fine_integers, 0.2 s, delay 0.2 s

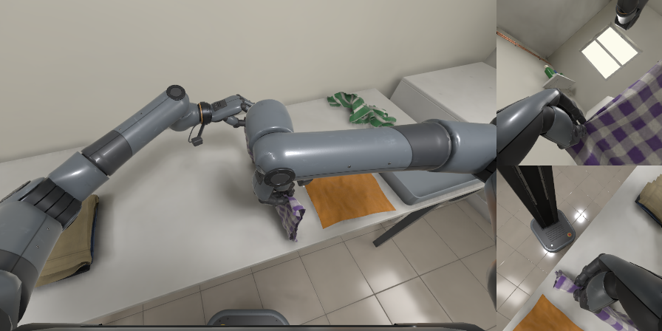R 393 -98 1057, 22 -67 -71, -21 68 -71, 0, tips 17 46 120, 25 59 124, 6 58 123, -13 54 121. L 653 -13 1057, 22 -67 -71, -21 68 -70, 0, tips 18 -43 121, 25 -59 125, 6 -57 124, -13 -53 121. Base. Head 0 52. Camera 126 0 1504, 62 0 -78, 0 -100 0
39296,-9756,105719,-4281,27609,-11378,0,1672,4599,12031,2455,5856,12409,560,5812,12340,-1319,5397,12088,65343,-1254,105676,-4242,27603,-11346,0,1799,-4305,12117,2459,-5918,12472,560,-5747,12430,-1306,-5257,12116,0,0,0,-8,9019

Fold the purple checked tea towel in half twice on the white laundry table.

38432,-7108,104810,-4267,27606,-11350,53,2003,6368,11155,2354,4336,11790,560,5377,12197,-1327,5380,12084,64467,1495,104764,-4236,27608,-11352,0,2002,-6397,11115,2360,-4314,11843,560,-4887,12041,-1314,-5250,12118,9,0,-3,-27,9015
